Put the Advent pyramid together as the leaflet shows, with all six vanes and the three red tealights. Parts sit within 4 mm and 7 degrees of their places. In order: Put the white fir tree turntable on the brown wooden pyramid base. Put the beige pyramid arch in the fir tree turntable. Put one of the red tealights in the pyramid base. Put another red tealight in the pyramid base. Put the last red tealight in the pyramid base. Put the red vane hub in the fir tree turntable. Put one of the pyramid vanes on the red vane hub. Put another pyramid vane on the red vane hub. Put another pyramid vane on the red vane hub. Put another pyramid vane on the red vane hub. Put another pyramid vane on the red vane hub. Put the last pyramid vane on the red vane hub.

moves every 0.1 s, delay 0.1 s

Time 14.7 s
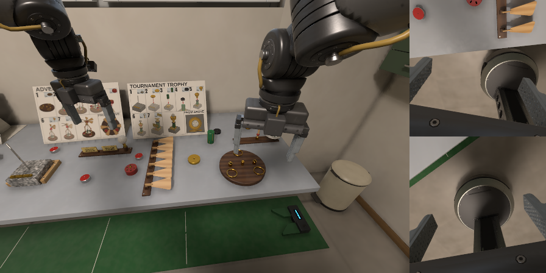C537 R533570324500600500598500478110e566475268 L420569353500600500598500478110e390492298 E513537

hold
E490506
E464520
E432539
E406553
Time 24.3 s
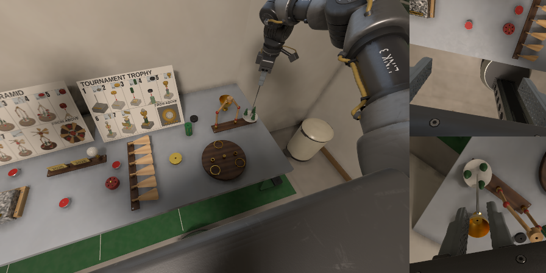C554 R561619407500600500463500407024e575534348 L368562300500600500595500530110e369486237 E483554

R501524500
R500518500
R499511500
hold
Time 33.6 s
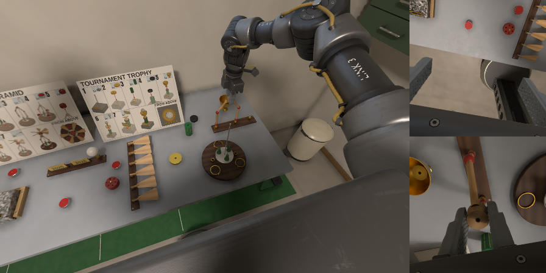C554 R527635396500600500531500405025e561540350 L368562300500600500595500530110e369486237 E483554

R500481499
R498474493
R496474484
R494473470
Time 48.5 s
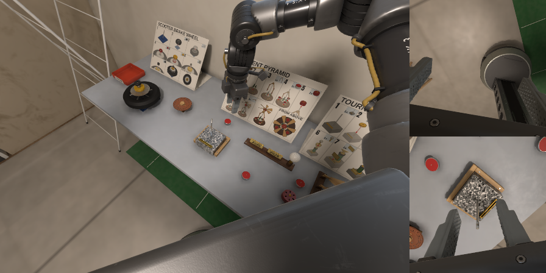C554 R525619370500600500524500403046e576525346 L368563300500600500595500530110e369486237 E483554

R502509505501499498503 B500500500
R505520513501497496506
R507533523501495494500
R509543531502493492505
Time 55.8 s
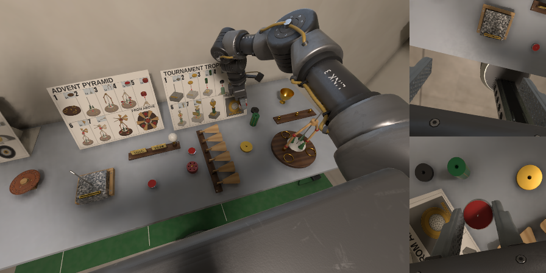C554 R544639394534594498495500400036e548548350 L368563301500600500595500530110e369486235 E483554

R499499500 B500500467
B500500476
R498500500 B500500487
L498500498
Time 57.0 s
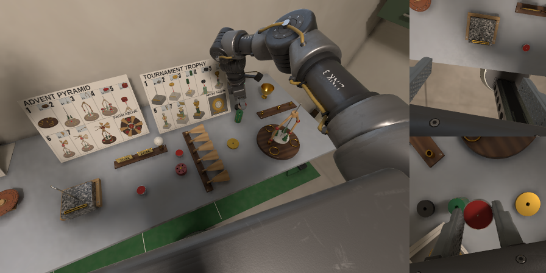C554 R544639394534594498495500400036e550548350 L368563300500600500595500530110e369486237 E483554

R520509498500505500500
R534516497500508500500
R543520496500511500500
R550523495500513500500
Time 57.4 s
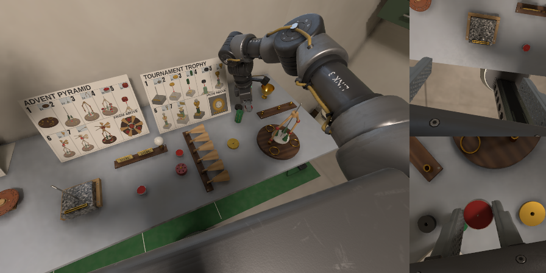C554 R551642394534594496488500401036e556550350 L368563300500600500595500530110e369486237 E483554

R552524495500514500500
R550527495501514500500
R548530494501514500500
R539530495500511500500
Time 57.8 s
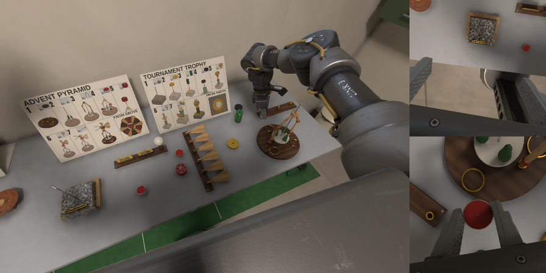C554 R575654391533594489466500406036e568558350 L368563300500600500595500530110e369486237 E483554

R529528497500508500500
R516525499500505500500
R507520500
R501511500
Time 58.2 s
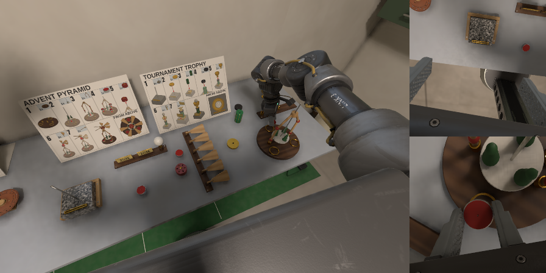C554 R585665390531594485457500410036e570569348 L368562300500600500595500530110e369486237 E483554

R501504500501500500500
R500500500
hold
hold
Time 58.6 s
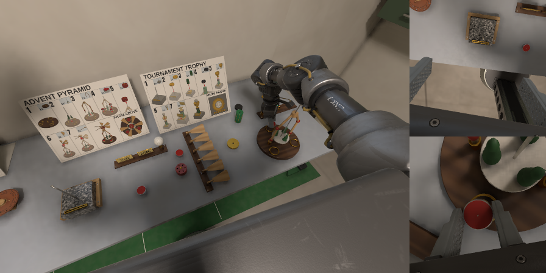C554 R585668390531594486457500410036e569572347 L368563300500600500595500530110e369486237 E483554

R499504498
R499508497
R499510496
R499508498
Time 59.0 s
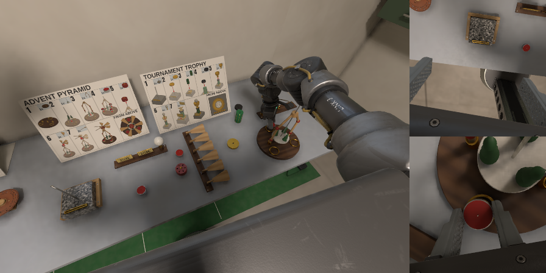C554 R585669390531594485456500410036e569572347 L368563300500600500595500530110e369486237 E483554

R500507498
R500506499
hold
hold
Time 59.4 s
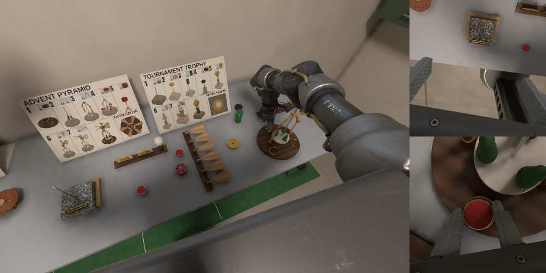C554 R585673389531594485456500410036e568575346 L368563300500600500595500530110e369486237 E483554

hold
R500501500
R500503500
hold
R500501500500500499512
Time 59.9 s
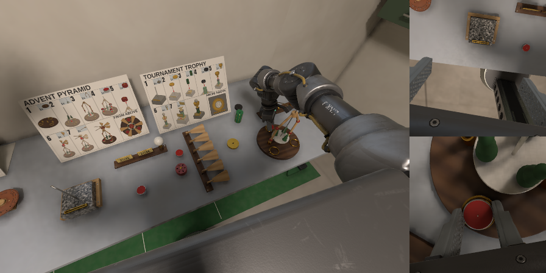C554 R585674389531594485456500410036e567576346 L368563300500600500595500530110e369486237 E483554

hold
hold
hold
hold
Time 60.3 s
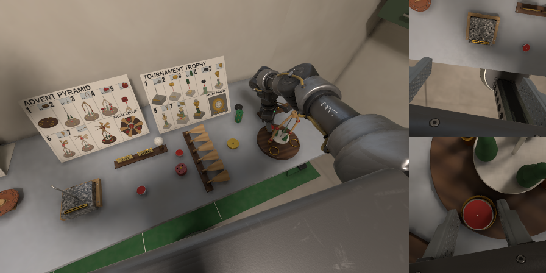C554 R585674389531594485456501410048e567577346 L368563300500600500595500530110e369486237 E483554

hold
R498489501
R494479500500501500500
R481475493500505501500
R467478484499509500503
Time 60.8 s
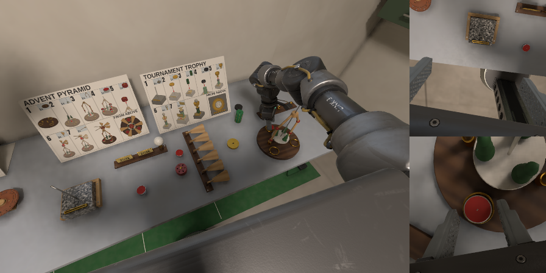C554 R584670389531594485456501410048e569572347 L368563300500600500595500530110e369486237 E483554

R456484476499515500500
R447490471500521500500e494487503
R445493468500525500500e491486503
R444494468500526500500e487486503
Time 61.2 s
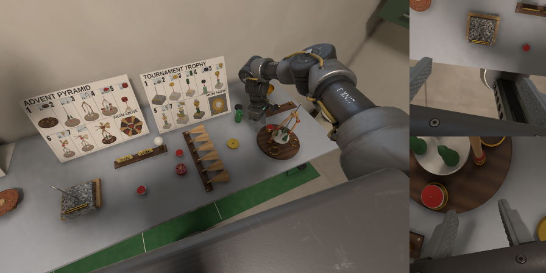C554 R564662379526594479435501424051e570565349 L368563300500600500595500530110e369486237 E483554

R444496467499527500500e485490502
R445497468499526500503e487497501
R444498469500526500500e487497501
R443499468500527501505e491501501
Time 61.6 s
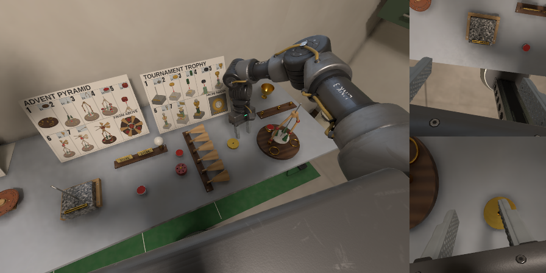C554 R541660365517594470412501453051e565561350 L368563300500600500595500530110e369486237 E483554

R444499469499527501500e492506499
R445500469499527500506
R444501470500526500500
R442503469500526501500
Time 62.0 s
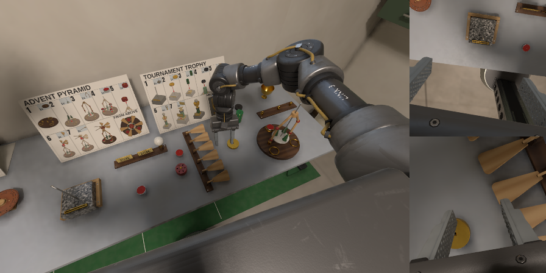C554 R518660352505594466401501489057e560563349 L368563300500600500595500530110e369486237 E483554

R443503469500526501500
R444503470500527500500
R444504470500527500500
R444505471500526501500
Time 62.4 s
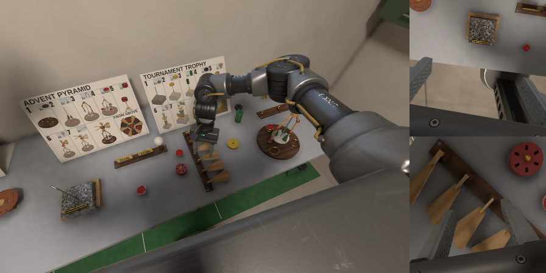C554 R494661340492594467404501527057e555570348 L368563300500600500595500530110e369486237 E483554

R444506471500526501500
R445506471500526500500
R444507471500526500500e469520487
R445508472500526501500e467518486
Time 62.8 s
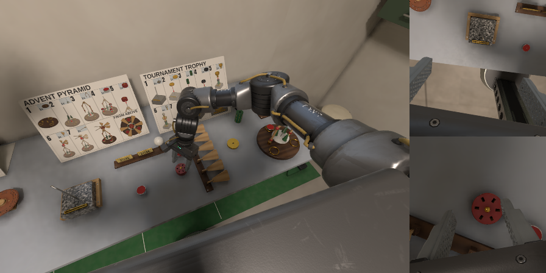C554 R474664329481594472418501557057e544580344 L368563300500600500595500530110e369486237 E483554

R445509472501527501500
R447510473501526500500
R450510474500522500500
R456510477500518500500
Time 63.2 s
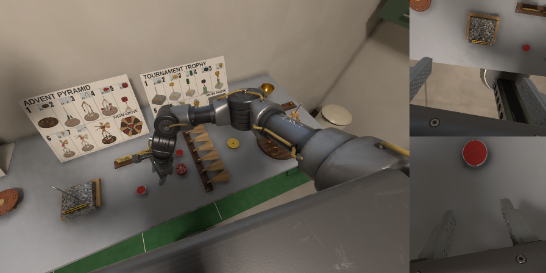C554 R451667317472594481445500583057e529587337 L368562300500600500595500530110e369486237 E483554

R466508482501512500500
R476506487501507501500
R489503494500503501500
hold
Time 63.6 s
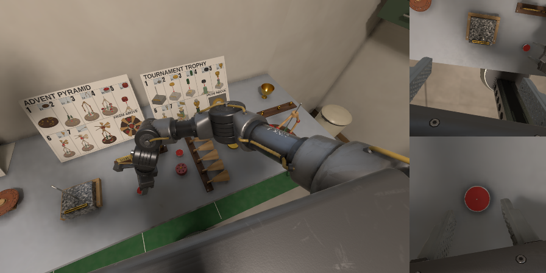C554 R435671309468594487462500592057e517592328 L368563300500600500595500530110e369486237 E483554

R501499501500500500500
hold
R499501500
R496508499
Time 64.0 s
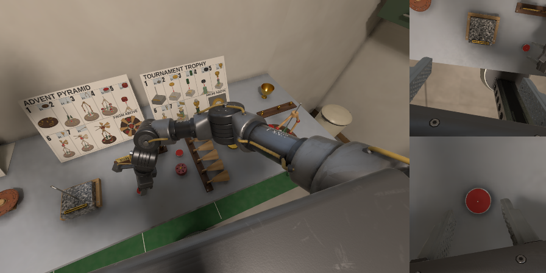C554 R435671309468594487462500593057e516592327 L368562300500600500595500530110e369486237 E483554

R493515498500500500497
R492518498
R494517498
R496510498
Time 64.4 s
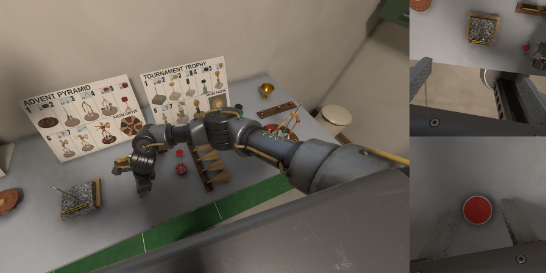C554 R432677308469594487462500593054e513594324 L368562300500600500595500530110e369486237 E483554

R499503499
hold
R501500500501500500460
R500500500500500500460
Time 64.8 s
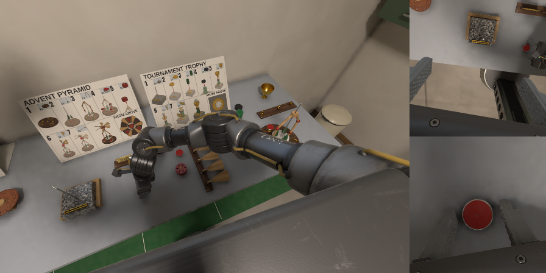C554 R432679308468594487462500593047e512595323 L368562300500600500595500530110e369486237 E483554

R500500500500500500460
hold
hold
hold
R503490500
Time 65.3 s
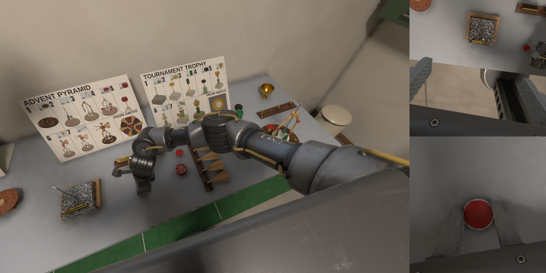C554 R432679308468594487462500593036e512595323 L368563300500600500595500530110e369486237 E483554

R509479500500501500500
R526475499500502500500e526492521
R543477498500504500500e541496525
R555479499499507500500e551500525
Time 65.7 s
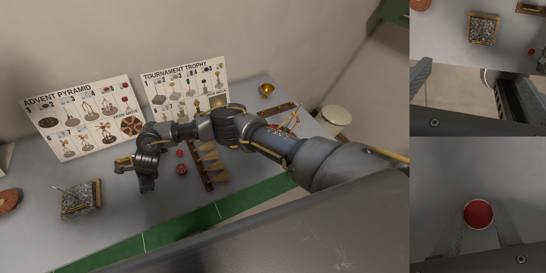C554 R437672308468594488464499593036e517593328 L368563300500600500595500530110e369486237 E483554

R560480501499509500500e555500522
R562483503500510500500e556498519
R562485504500510499500
R563486506499510499500
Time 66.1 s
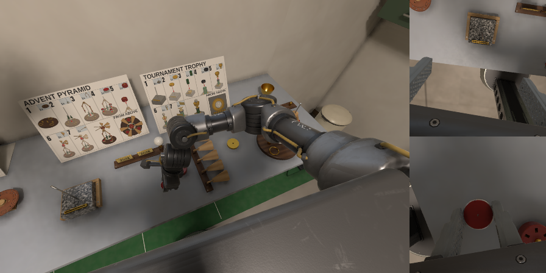C554 R460664308466594492475499597036e539593337 L368563300500600500595500530110e369486237 E483554

R563487507499510499500e557483514
R563489509500510500500e558479511
R564490510500510500500e562482504
R563492511499510499500
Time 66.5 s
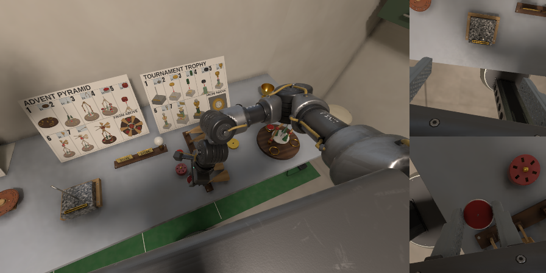C554 R489657312465594498491499600036e563587342 L368563300500600500595500530110e369486237 E483554

R563493512499510499500
R562494513500510500500
R562494514500510500500
R562495516500510500500
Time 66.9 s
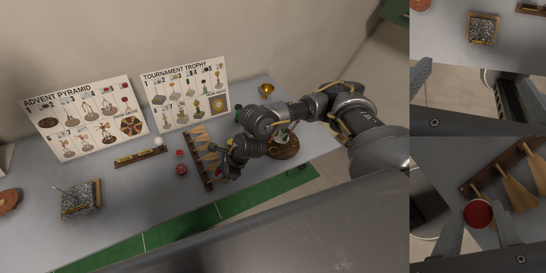C554 R512655316466594502504500600036e592582339 L368563300500600500595500530110e369486237 E483554

R563497517500510500500
R562498518500510500500
R561498518500510500500
R561499520500510500500
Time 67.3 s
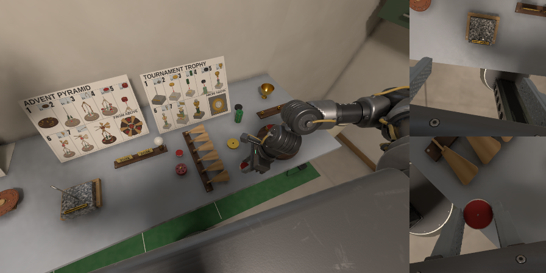C554 R541653325467594507520500598036e621575324 L368563300500600500595500530110e369486237 E483554

R560500521500510500500
R560501523500511500500
R559502524500511500500
R559503526500510500500
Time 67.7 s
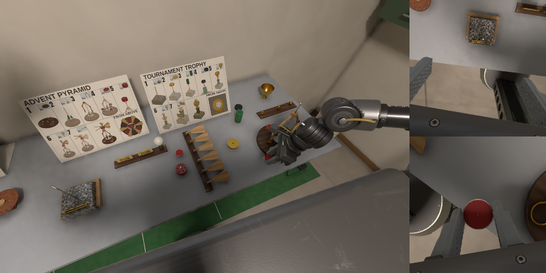C554 R566653334468594512535500594036e639565306 L368563300500600500595500530110e369486237 E483554

R557504527500510500500
R556506529501510499500
R554508532501510499500
R551510536500510500500
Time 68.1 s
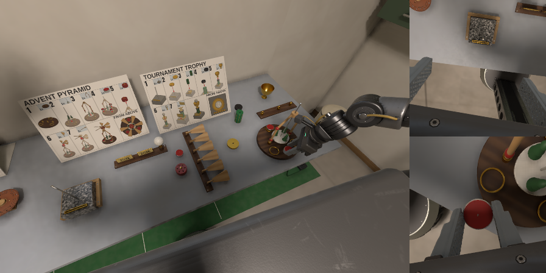C554 R590656346470594516548500588036e646558296 L368563300500600500595500530110e369486237 E483554

R547512540500510500500
R536516540500508499500
R524519536500505499500
R512520524
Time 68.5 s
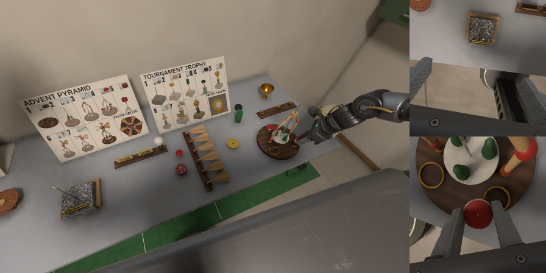C554 R607661362472594520558500581036e644560298 L368563300500600500595500530110e369486237 E483554

R505519512e491510513
R501513503501501499500
hold
hold
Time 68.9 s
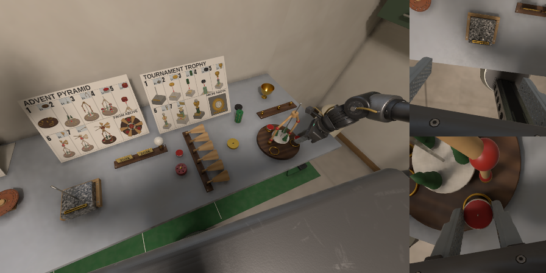C554 R610668367473594521559500581036e641565303 L368563300500600500595500530110e369486237 E483554

hold
R499504501
R498509501499500501500
R497511501
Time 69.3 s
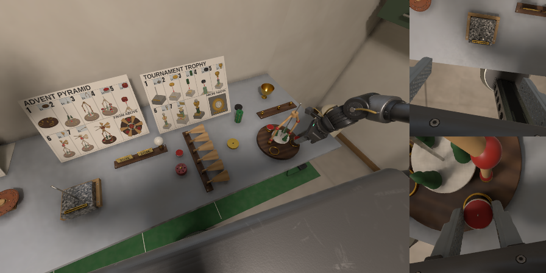C554 R610669367473594521560499580036e641565304 L368563300500600500595500530110e369486237 E483554

R498509501
R499507500
R500505499
R500503500
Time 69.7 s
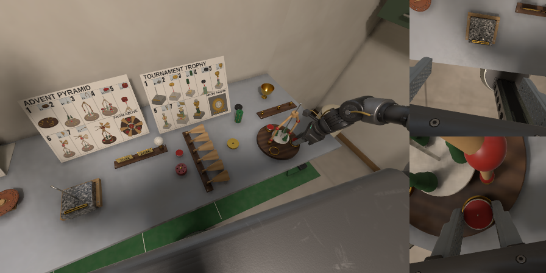C554 R609672367472594520560500580036e639568305 L368563300500600500595500530110e369486237 E483554

R500501500
hold
hold
R500501500
R500502500
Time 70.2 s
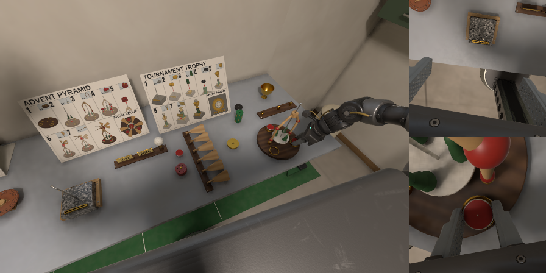C554 R609673367472594520560500580036e639568305 L368563300500600500595500530110e369486237 E483554

hold
R500501500500500500512
hold
hold
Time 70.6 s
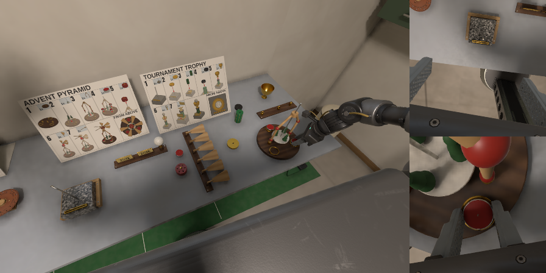C554 R609674367472594520560500580036e639569306 L368563300500600500595500530110e369486237 E483554

hold
hold
hold
R501489499
R502477496
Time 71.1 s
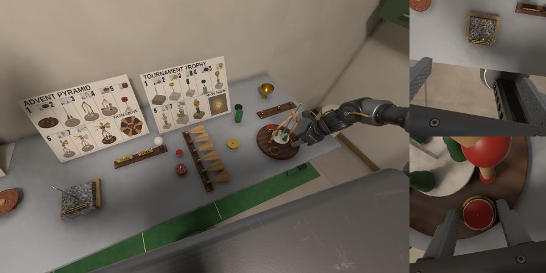C554 R609674367472594520560500580048e639569306 L368563300500600500595500530110e369486237 E483554

R497465490
R489459482500501500503
R476457478
R465459476500502500504
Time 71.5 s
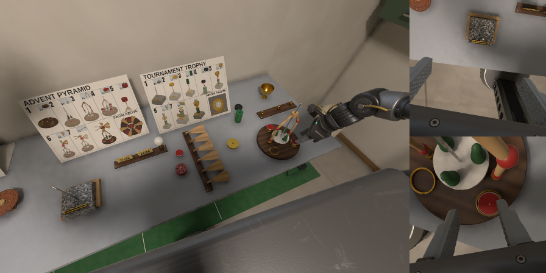C554 R606659362473594521560500580048e643561300 L368563300500600500595500530110e369486237 E483554

R456464480
R449469482499502500500
R445476487499502500500
R442480489500502500503
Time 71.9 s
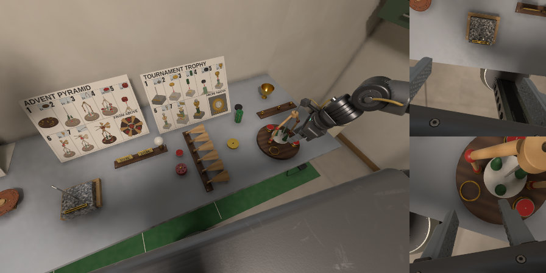C554 R588644354474594522563500578052e646556297 L368563300500600500595500530110e369486237 E483554

R441485492500502501500e479511533
R439488493500502501500e473511540
R439491496499502500500
R438494496499502500503
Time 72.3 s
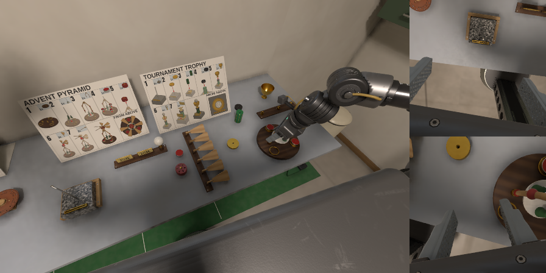C554 R566639351474594523565500576055e638560309 L368563300500600500595500530110e369486237 E483554

R439498498500502500500
R438500499500502500500e445503549
R437502500500502500500e439494548
R439504501500502500500e437490542
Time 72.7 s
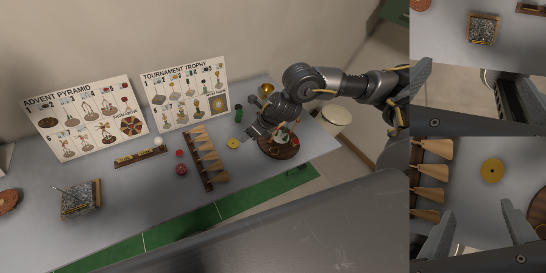C554 R537637349475594523568500574058e618565329 L368562300500600500595500530110e369486237 E483554

R438508500500502500500e433493536
R440510501500502500500e432496528
R441513502500502500500e434502521
R442516502500502500500e438510514
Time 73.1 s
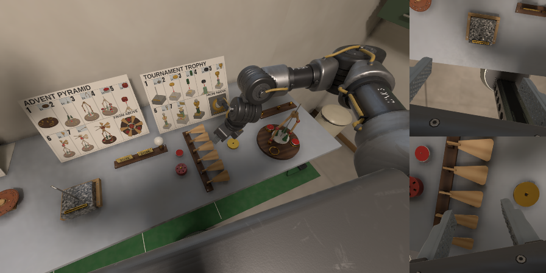C554 R512641350476594524570500572058e590562345 L368563300500600500595500530110e369486237 E483554

R444520502500502500500e440517507
R445524502500502501500e444518502
R447529502500502501500
R451534503501502500500e453530492
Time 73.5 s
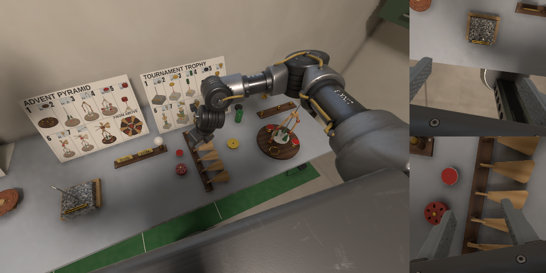C554 R488650351476594524572500569058e564567349 L368563300500600500595500530110e369486237 E483554

R460540502501502500500
R470541501
R481534501500501501500
R490524501
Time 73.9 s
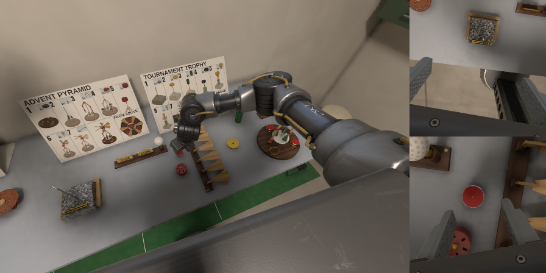C554 R472666352477594525574500568058e547580344 L368563300500600500595500530110e369486237 E483554

R497513501
R500504500
hold
hold
R498509502
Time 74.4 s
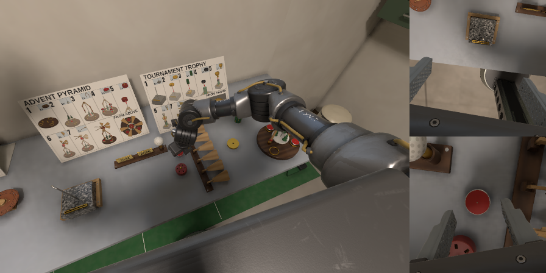C554 R470671352477594525574500567058e544584342 L368563300500600500595500530110e369486237 E483554

R495517505500500500497
R494520506
R495517505
R498510503
